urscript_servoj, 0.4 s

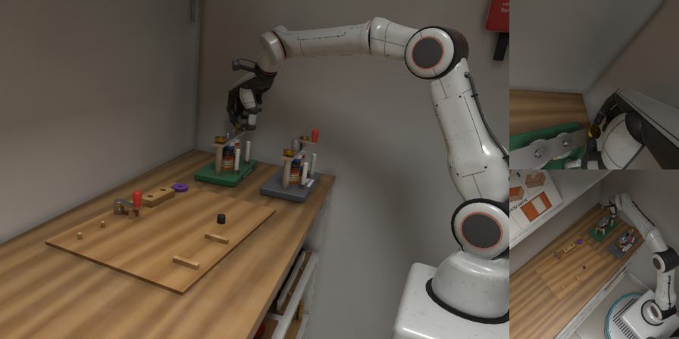R joints 16 23 76 -31 55 12, 743 -224 975, -1 -1 -100, 82 -58 -1, 18, tips 24 39 155, 24 94 156, 9 62 105, -14 57 93, -31 55 83. Torso joints 363. Base. Camera 168 930 1276, 39 -87 -31, -90 -43 9
servoj([0.2812, 0.4038, 1.3215, -0.5384, 0.9618, 0.2015])
rq_move(222)
set_thumb([0.024, 0.039, 0.155])
set_index([0.024, 0.094, 0.156])
set_middle([0.009, 0.062, 0.105])
set_ring([-0.014, 0.057, 0.093])
set_little([-0.031, 0.055, 0.083])
set_torso([0.363])
set_base([0.000, 0.000, 0.0000])

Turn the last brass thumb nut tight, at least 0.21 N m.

servoj([0.3841, 0.4195, 1.2985, -0.0736, 0.9226, -0.5370])
rq_move(224)
set_thumb([0.024, 0.041, 0.155])
set_index([0.024, 0.092, 0.156])
set_little([-0.030, 0.055, 0.085])
set_base([0.000, 0.000, -0.0001])
